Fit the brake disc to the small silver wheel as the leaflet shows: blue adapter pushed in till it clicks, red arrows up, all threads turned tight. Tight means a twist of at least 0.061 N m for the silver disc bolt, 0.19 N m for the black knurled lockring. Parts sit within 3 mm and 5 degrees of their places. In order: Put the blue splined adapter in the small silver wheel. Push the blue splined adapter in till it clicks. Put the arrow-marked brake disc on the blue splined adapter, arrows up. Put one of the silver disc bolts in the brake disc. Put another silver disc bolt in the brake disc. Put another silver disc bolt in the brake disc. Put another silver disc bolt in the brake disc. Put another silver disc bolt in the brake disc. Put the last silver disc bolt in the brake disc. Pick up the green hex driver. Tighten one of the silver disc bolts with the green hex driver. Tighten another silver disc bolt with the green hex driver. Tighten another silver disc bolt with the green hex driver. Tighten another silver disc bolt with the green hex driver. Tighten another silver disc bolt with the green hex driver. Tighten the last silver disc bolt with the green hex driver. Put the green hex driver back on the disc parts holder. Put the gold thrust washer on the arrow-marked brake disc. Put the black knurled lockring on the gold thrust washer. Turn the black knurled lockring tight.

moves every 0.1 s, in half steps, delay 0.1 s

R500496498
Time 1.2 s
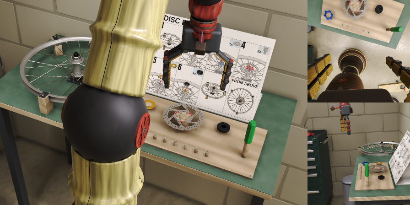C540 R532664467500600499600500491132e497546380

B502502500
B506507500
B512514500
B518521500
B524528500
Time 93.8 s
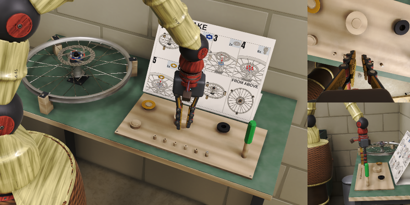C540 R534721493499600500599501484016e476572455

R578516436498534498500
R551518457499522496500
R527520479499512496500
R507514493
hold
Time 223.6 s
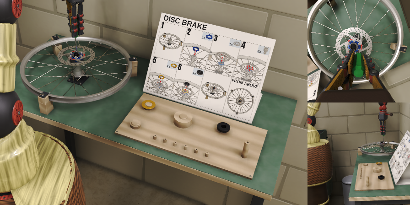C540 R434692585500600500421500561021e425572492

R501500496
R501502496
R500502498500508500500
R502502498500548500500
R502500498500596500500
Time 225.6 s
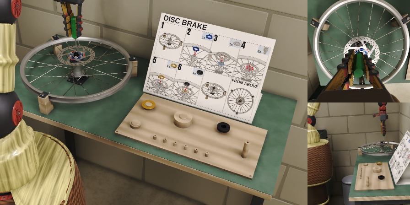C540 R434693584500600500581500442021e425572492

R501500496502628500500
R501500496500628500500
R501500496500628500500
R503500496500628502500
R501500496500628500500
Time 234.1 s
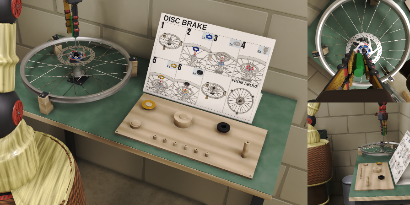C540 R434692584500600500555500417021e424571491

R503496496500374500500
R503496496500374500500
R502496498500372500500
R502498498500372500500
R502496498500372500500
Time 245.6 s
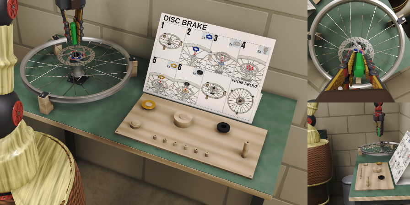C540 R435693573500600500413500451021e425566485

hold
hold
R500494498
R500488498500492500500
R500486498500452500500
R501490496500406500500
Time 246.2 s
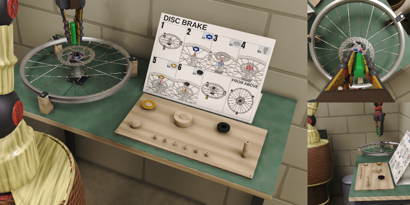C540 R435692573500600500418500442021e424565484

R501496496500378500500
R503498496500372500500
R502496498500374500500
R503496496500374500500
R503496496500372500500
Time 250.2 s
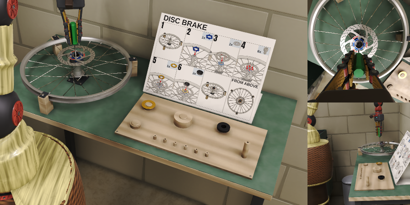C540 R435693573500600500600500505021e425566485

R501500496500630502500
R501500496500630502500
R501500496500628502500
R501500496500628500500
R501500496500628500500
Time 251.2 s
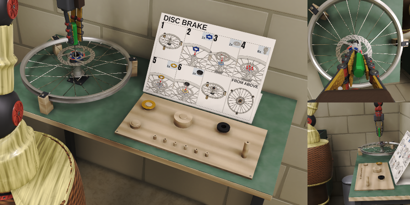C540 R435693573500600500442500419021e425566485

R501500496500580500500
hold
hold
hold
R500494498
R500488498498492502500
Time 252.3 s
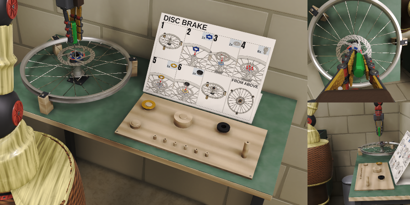C540 R435692573500600500459500409021e424565484

R502498498500374500500
R503496496500372500500
R503496496500372500500
R503496496500372500500
R502496498500374500500
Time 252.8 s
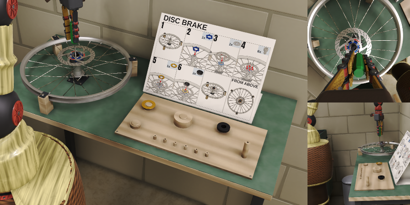C540 R435692573500600500564500423021e425565484

R502498498500374500500
R500498498500372500500
R500498498500372500500
R502496498500372500500
R502496498500372500500
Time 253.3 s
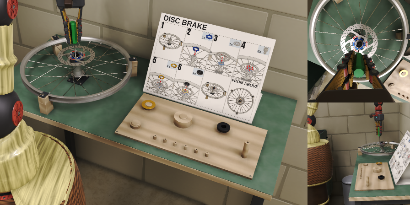C540 R435692573500600500597500524021e425566484

R502496498502372500500
R500496498502372500500
R501496496500374498500
R500498498500374498500
R500498498500372500500
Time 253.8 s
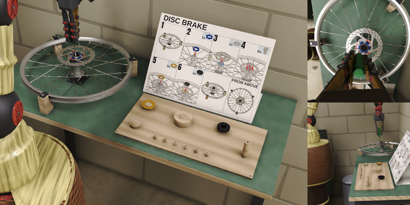C540 R435692573500600500521500598021e425566484

R500498498500372500500
R502496498500372500500
R501496496500372500500
R501496496500380500500
R500500498502422500500
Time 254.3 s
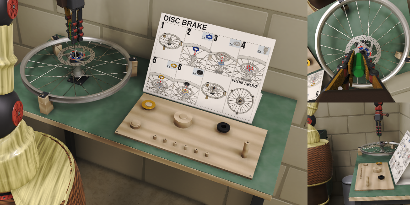C540 R435692573500600499421501561021e425566485

R500502498
R502504498
R500504498500508500500
R500502498500550502500
R500500498500596502500
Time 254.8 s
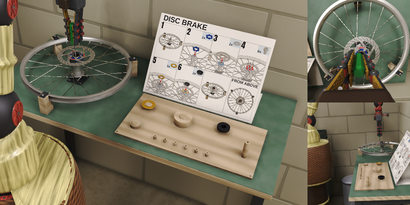C540 R435693573500600500415500552021e425566485

R503500496500622502500
R503500496500628500500
R501500496500628500500
R501500496500628500500
R501500496500630502500
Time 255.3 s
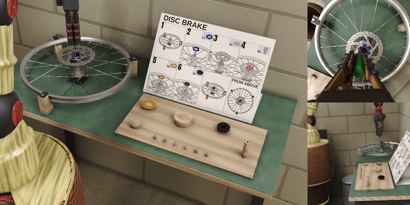C540 R435693573500600500506500600021e425566485

R501500496500630502500
R501500496500630502500
R501500496500628502500
R501500496500628502500
R501500496500630502500
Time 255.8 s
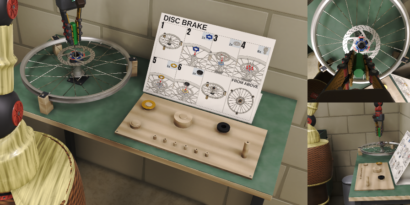C540 R435693573500600500593500538021e425566485

R501500496500630502500
R501500496500630502500
R501500496500628500500
R501500496500628500500
R501500496500630502500
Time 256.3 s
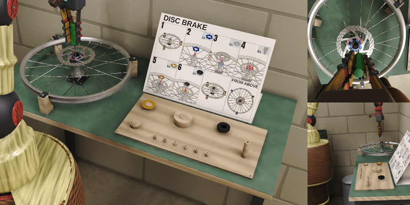C540 R435693573500600500581500442021e425566485

R501500496500630502500
R501500496500630502500
R501500496500628500500
R501500496500628500500
R501500496500630500500
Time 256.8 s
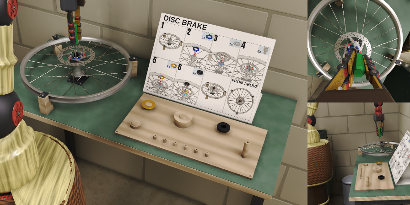C540 R435693573500600500483500401021e425566485

R501500496500630502500
R501500496500620502500
R501500496500578502500
R501500496500534500500
hold
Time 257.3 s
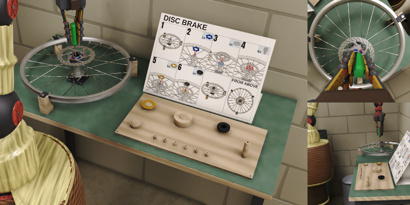C540 R435693573500600500412500452021e425566485

hold
R500494498
R500488498498492500500
R500488498500450500500
R501490496500404500500
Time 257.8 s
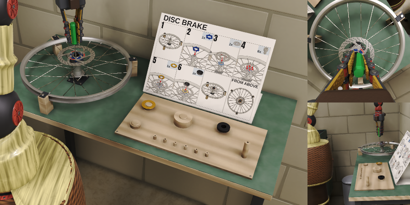C540 R435693573501600500414500449021e424566485

R501494494500378500500
R503496496500374500500
R502498498500374500500
R502498498500374500500
R502496498500372500500
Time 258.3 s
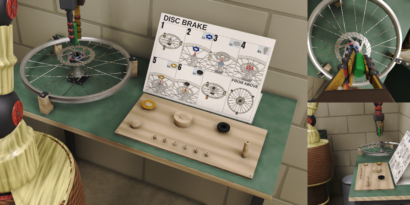C540 R435692573500600500502500400021e425565484

R503496496500372500500
R503496496500372500500
R503496496500372500500
R502496498500372498500
R500498498500374498500
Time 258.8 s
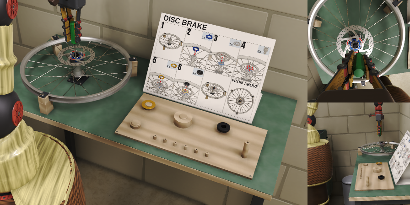C540 R435692573500600500591500459021e425566484

R500498498500374500500
R500498498500372500500
R502496498500372500500
R502496498500372500500
R502496498500372500500
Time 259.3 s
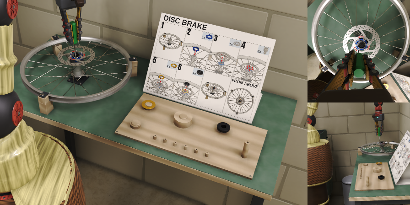C540 R435692573500600500577500564021e425566484

R500498498500372500500
R500498498502374500500
R500496498502374500500
R503496496500372500500
R501496496500372498500
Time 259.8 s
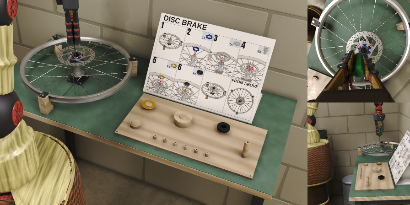C540 R435692573500600500477500597021e425566484

R500498498500372500500
R500498498500380500500
R500500498500422500500
R500500498
R501502496
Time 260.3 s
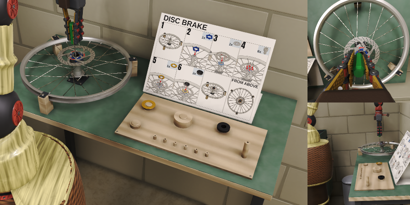C540 R435693573500600500409501542021e425566485

R503504496502508502500
R503504496500546502500
R500504498500588502500
R500502498498614500500
R501500496500620500500
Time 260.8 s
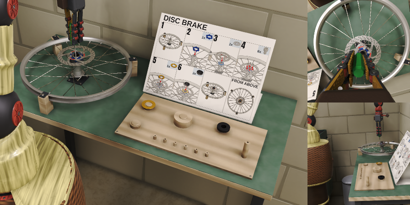C540 R435693573500600500440500580021e425566485

R501500496500620500500
R503500496500620502500
R503500496500620502500
R501500496500622502500
R501500496500620500500
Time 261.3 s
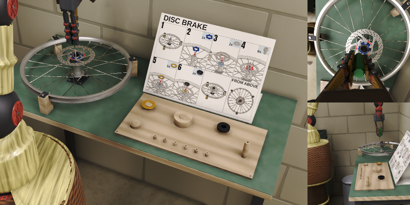C540 R435694573500600500530500596021e425566485

R501500496500620500500
R501500496500620502500
R500500498500620502500
R500500498500620502500
R501500496500622502500
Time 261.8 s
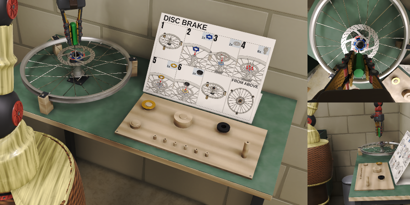C540 R435694573500600500597500522021e425566485

R501500496500622502500
R501500496500620502500
R501500496500620502500
R501500496500620500500
R501500496500620500500
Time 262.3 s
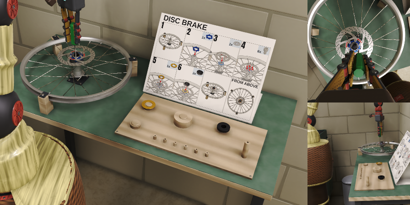C540 R435694573500600500568500426021e425566485

R501500496500620502500
R501500496500620502500
R501500496500622502500
R501500496500622500500
R501500496500614502500
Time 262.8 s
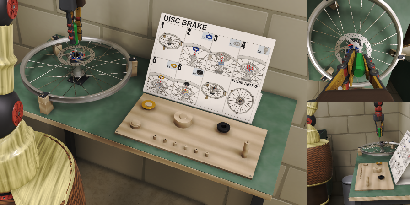C540 R435694573500600500470500405021e425566485

R501500496500574502500
R501500496500532502500
hold
hold
R501498496500490500500
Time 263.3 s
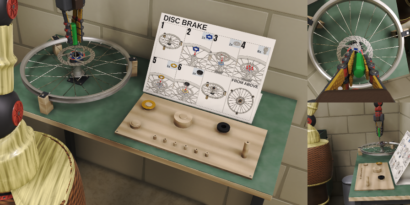C540 R435694573500600500434500425021e425566485

R500498498500478500500
R500498498500480500500
hold
R500496498500498502500
hold
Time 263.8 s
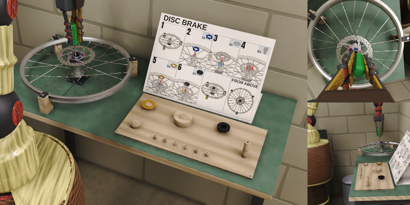C540 R435694573501600500442501418021e424566485

hold
R501478496
R505462493500498500500
R529452479500488500500
R559460461500476500500
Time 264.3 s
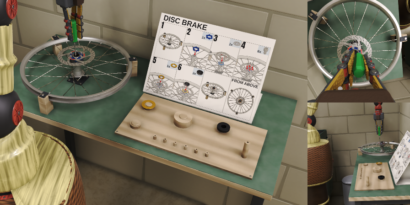C540 R435689573500600500443500418021e425565483

R589478442500464500500
R608496429498456500500
R615508423498452500500
R615510425498452500500
R615508425500452498500
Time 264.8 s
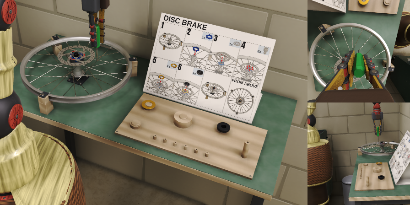C540 R462687555499600500479500402021e435559472

R613508422498450498500
R613508422498450498500
R613508422498452498500
R615508425501452496500
R615508425499452496500
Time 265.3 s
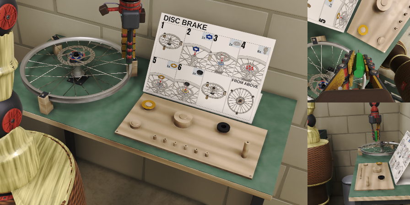C540 R491690537499600501522501402021e447558464

R613508424498450498500
R613508424498450498500
R613508424498452498500
R613506424499452496500
R613506424499452496500
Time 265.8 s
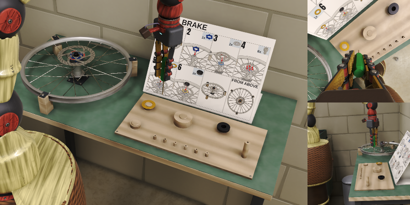C540 R520693518499600500560501420021e460561458

R613506424500450498500
R613506424498450498500
R613508424498452498500
R613508424499452496500
R613508424500452498500
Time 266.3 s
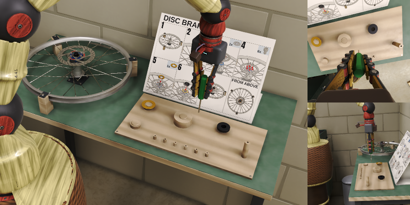C540 R549696499499600500588501453021e476567453

R613506424500452498500
R610506426498452498500
R603506432499454496500
R587508442499462496500
R559512459499474496500
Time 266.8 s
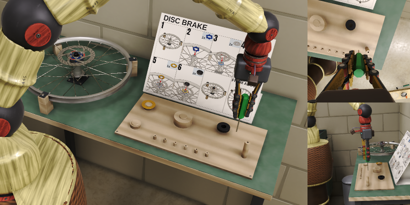C540 R574698483499600500599501488021e489575448

R533514476498484498500
R510510492
hold
hold
hold
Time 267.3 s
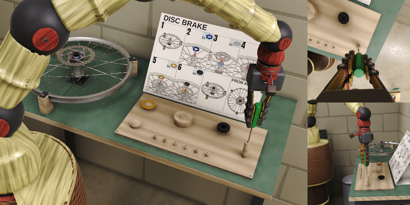C540 R581701479500600499600500498021e495580446

hold
hold
hold
R496496499
R496496501
hold
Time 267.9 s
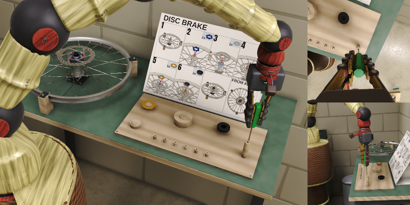C540 R581701479500600500600500498021e495580446

hold
hold
hold
R496496497
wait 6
R498498498
R498502498
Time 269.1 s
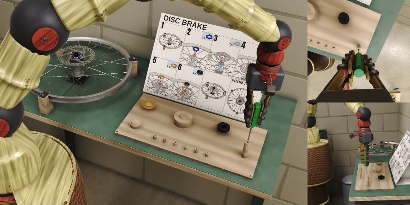C540 R581701479500600500600500498021e495580446

R498504498502500498500
R496504497
R496502497
R496504497
R498506500
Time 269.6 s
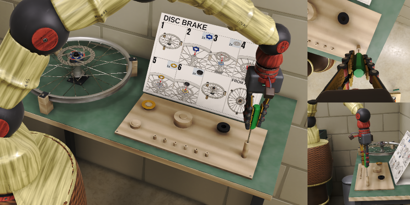C540 R580704479500600501600500498021e495580446

R498506500
hold
R498496498
hold
hold
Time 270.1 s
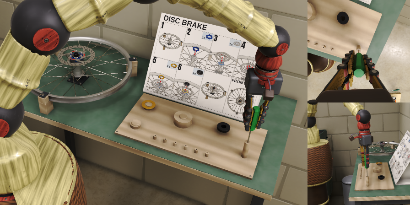C540 R580705479500600500600500498021e495581446

hold
R498512498
R498530500
R498548500
R498550500
R498546498
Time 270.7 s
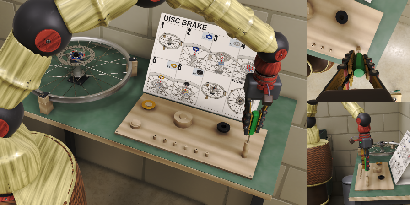C540 R581711479500600500600500498021e497584447

R498534498
R498516498
hold
hold
R498496500500500500524
hold
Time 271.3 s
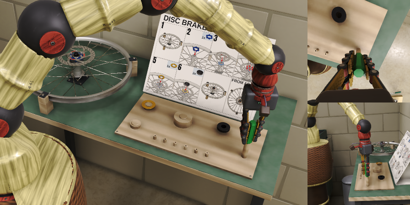C540 R581719479500600500600500498021e500588448

hold
hold
hold
R496496497
hold
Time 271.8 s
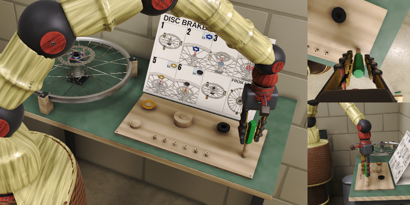C540 R581719479500600500600500498036e500588448

hold
hold
hold
R498480498
R498460498
R498430498
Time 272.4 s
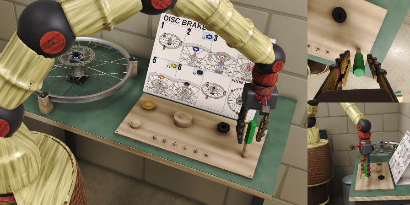C540 R581717479500600500600500498045e499588448

R494414499
R491404502
R480414510500500500521
R453446534500498500500
R421482558500496502500
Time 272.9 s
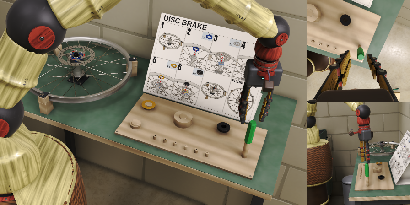C540 R578697480501600501600499498045e492577446

R402512573500496502500
R398522576500496500500
R398532572500496500500
R400532572
R401534570502496502500
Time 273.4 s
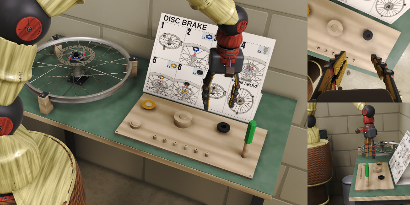C540 R554701499501600500600499501066e480571453

R400534572502496502500
R398536572502496502500
R400536572502496500500
R400536572502496500500
R400534572502496500500
